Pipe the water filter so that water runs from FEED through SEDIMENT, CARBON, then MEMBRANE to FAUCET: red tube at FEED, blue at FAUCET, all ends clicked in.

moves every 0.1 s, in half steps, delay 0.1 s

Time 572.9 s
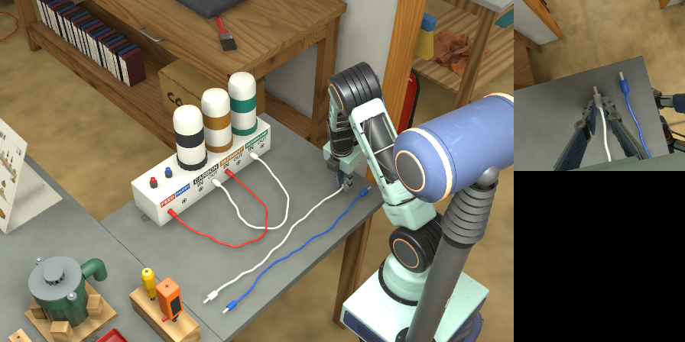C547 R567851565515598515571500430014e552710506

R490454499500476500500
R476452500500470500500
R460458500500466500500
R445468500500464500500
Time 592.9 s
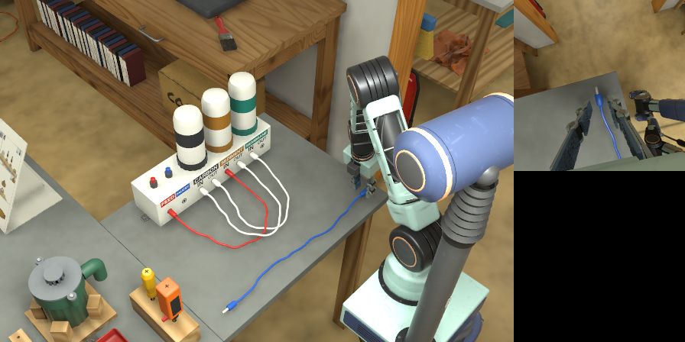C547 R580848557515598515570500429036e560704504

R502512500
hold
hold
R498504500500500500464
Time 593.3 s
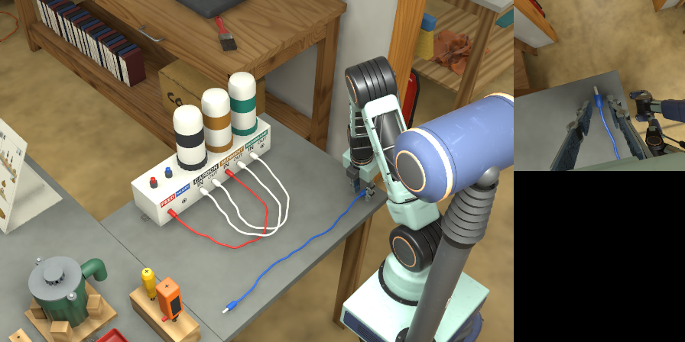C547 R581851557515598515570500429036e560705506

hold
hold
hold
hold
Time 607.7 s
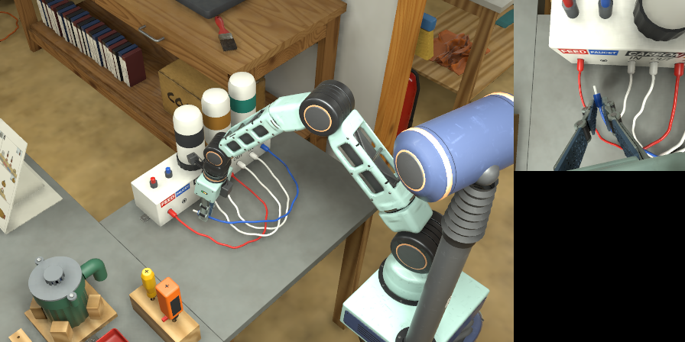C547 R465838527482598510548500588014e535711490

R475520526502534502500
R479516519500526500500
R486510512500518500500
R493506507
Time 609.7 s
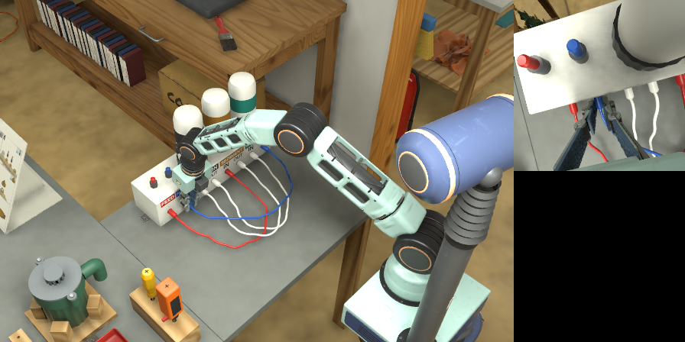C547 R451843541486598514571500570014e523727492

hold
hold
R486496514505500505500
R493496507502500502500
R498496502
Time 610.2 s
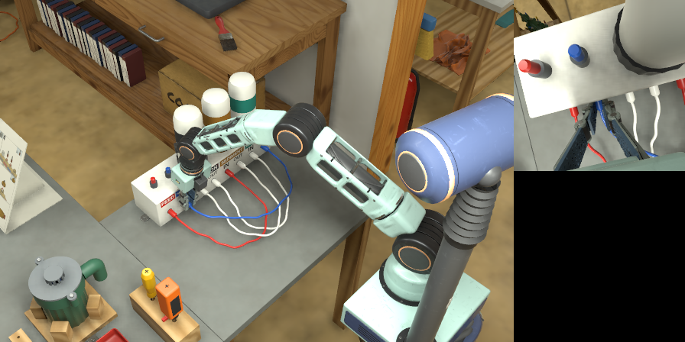C547 R451843541486598515571500570014e523727492

R502496500
R502496500
hold
hold
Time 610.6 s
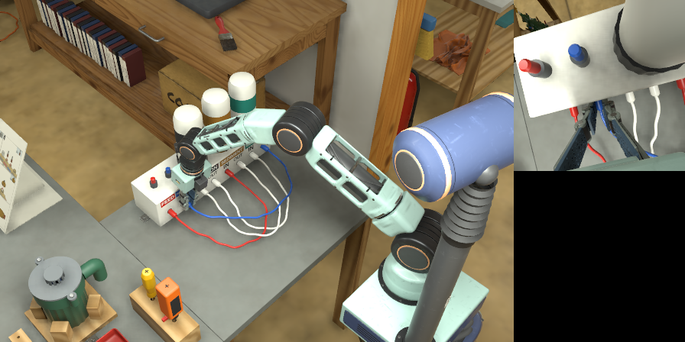C547 R451843541486598515571500570014e523726492

R502496498500500502522
hold
hold
hold
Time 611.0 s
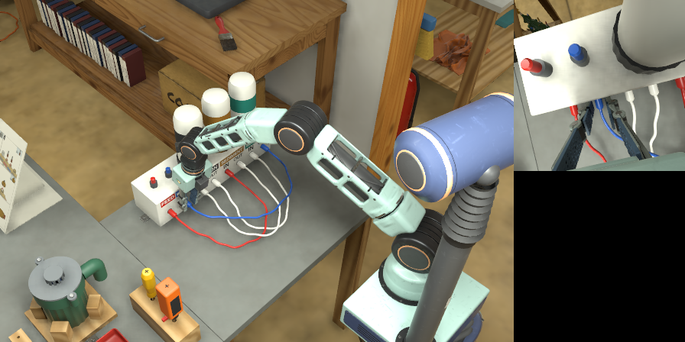C547 R452843541485598515571500571034e524725492

hold
hold
R502494500
R505486495
R513468490
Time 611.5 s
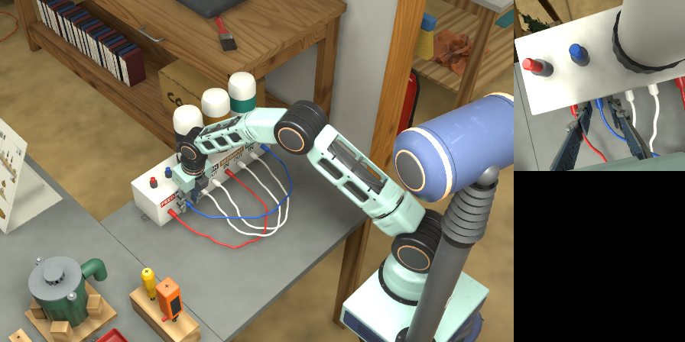C547 R452842541485598515571500570036e524725492

R522448485502500502500
R532436481507500507500
R540436482512500512500
R546438485516500516500
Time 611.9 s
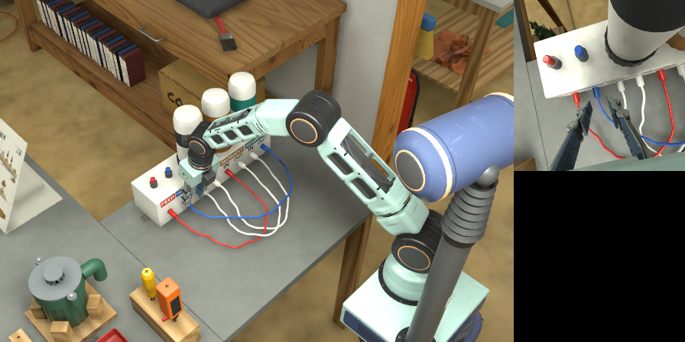C547 R457831537481596519571500570036e530714487

R551442488521500519500
R551446490521500521500
R551448490519502519500
R541460492516502516500
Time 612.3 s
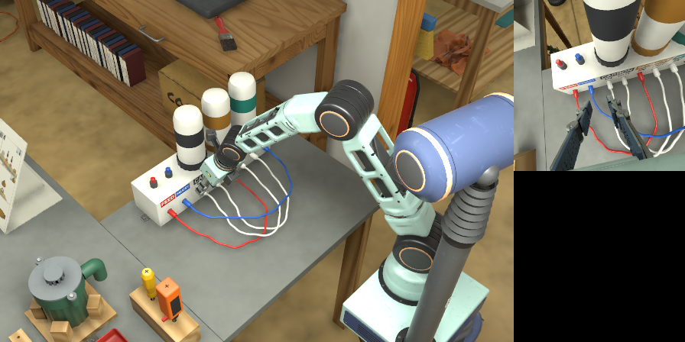C547 R468818535466588533571500571036e543698475

R525474494512500510500
R514486496
R506496499502500500500
hold
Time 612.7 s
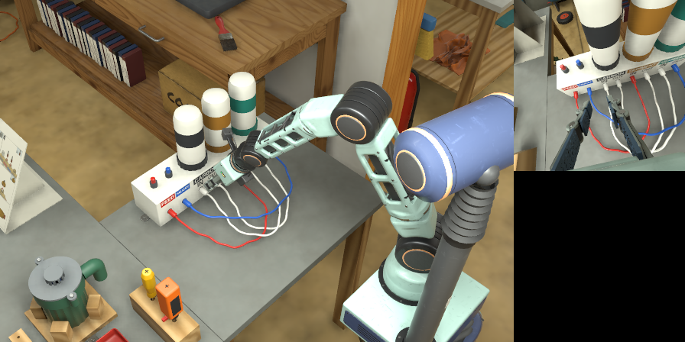C547 R474812534460583539571500570036e549692467

R498502500500500500500
hold
R500500500
hold
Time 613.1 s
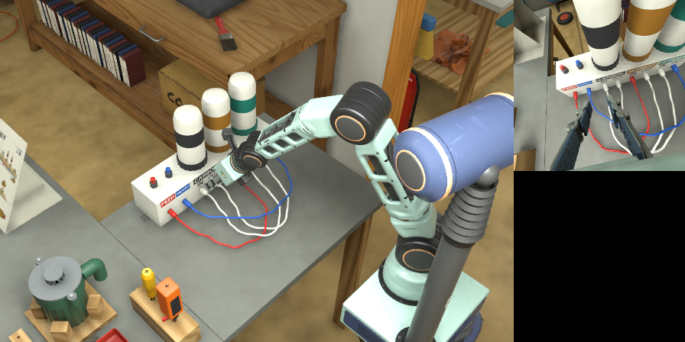C547 R474813534460583540571500570036e549692466

hold
hold
hold
hold
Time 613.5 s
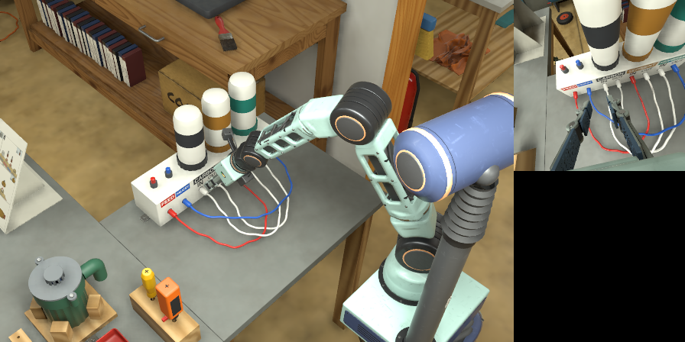C547 R474813534460583540571500570036e549692466

hold
hold
hold
hold
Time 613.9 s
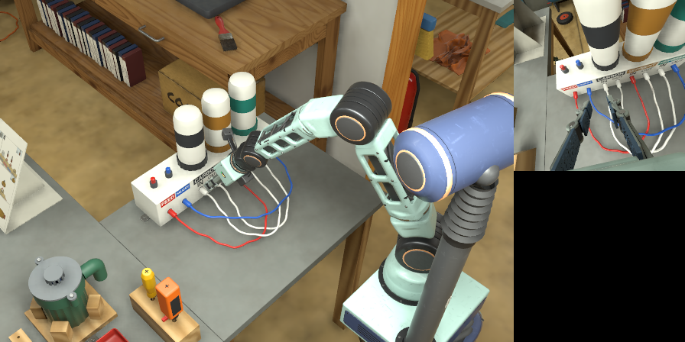C547 R474813534460583540571500570036e549692466

done
